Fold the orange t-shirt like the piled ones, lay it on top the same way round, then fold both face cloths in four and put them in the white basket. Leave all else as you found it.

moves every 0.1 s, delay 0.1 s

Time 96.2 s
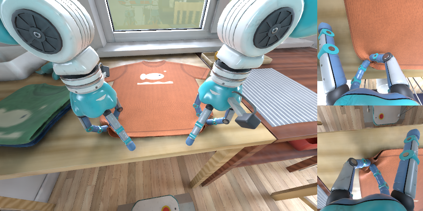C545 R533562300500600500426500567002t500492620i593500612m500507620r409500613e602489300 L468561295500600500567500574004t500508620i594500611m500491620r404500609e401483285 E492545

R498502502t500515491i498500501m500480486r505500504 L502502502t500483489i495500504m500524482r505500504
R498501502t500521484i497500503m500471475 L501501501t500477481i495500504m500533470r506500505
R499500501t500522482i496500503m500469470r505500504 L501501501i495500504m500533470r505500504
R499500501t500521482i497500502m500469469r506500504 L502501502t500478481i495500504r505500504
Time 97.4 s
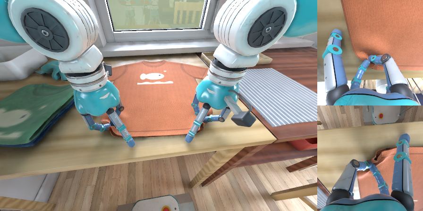C545 R532562300500600500426500567000t500497619i581500620m500505619r421500621e601489300 L469561296500600500567500574000t500504619i578500621m500491620r417500619e402483285 E492545

Lr505500503
hold
hold
hold
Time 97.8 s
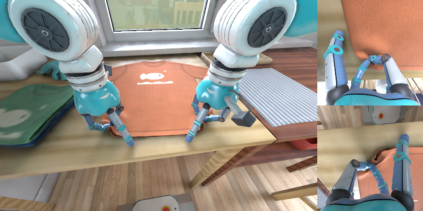C545 R532562300500600500426500567000t500497619i581500620m500505619r424500621e601489300 L469561296500600500567500574000t500504619i576500622m500491620r421500621e402483285 E492545

hold
hold
hold
hold
Lm500533470
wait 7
R500499501 L499499500
R500496501 L499497500
R500493501 L500494500
R500490501 L500490500
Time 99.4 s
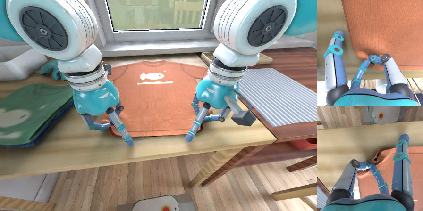C545 R532561301500600500426500567000t500497619i581500620m500505619r424500622e601489300 L469561296500600500567500574000t500504619i576500622m500491620r422500621e402483285 E492545

R500487501 L500487500
R500486501 L499488499t500477480
R500486501 L500486501m500529472
R500485501 L500485501
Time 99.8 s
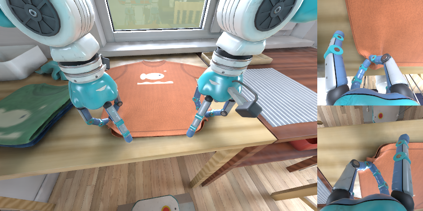C545 R531557301500600500426500567000t500497619i581500620m500505619r424500622e602486301 L469556296500600500567500574000t500504620i576500622m500494618r422500621e401480285 E492545

R500485501 L500486501
R500486501 L500486500
R500486501 L500486500t500477480
R500485502 L500486501
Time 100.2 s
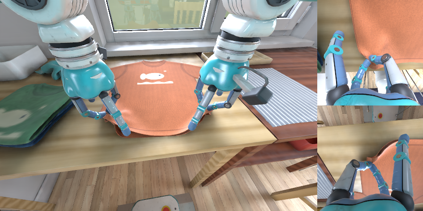C545 R531551302500600500426500567000t500497619i581500620m500505619r424500622e602483301 L469551297500600500567500574000t500504620i576500622m500494618r422500621e400477285 E492545

R500487501 L500487501
R500489501 L500489500
R500491500 L500491500
R500493500 L500494500
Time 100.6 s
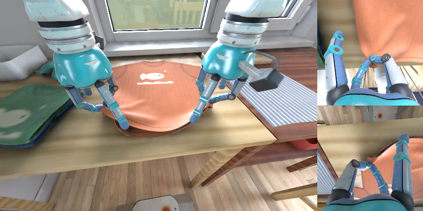C545 R531546303500600500426500567000t500497619i581500620m500505619r424500622e603480302 L469546297500600500567500574000t500504620i576500622m500494618r422500621e400474285 E492545

R500496500 L500496500
hold
hold
hold
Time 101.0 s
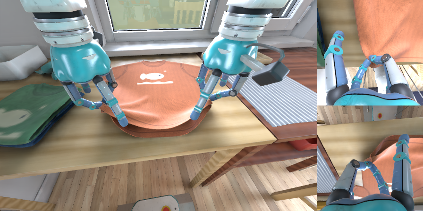C545 R531544303500600500426500567000t500497619i581500620m500505619r424500622e603479302 L469544298500600500567500574000t500504620i576500622m500494618r422500621e400473285 E492545

hold
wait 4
R500494499 L501495499500499500500
R501489500500501500500 L501490499500498500500
R502484501500502500500 L501484499501497500500
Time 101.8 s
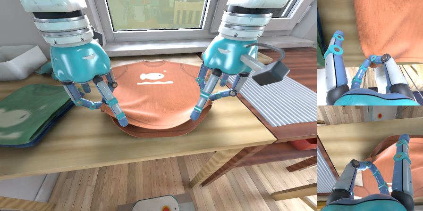C545 R531544303500600500426500567000t500497619i581500620m500505619r424500622e603479302 L469544298500600500566500575000t500504620i576500622m500494618r422500621e400473285 E492545

R503481501500502500500 L501480499500496500500
R503476500500503500500 L501476499500495500500
R503473500500504500500 L501474500500495500500
R503472501501503500500 L501472500500495500500
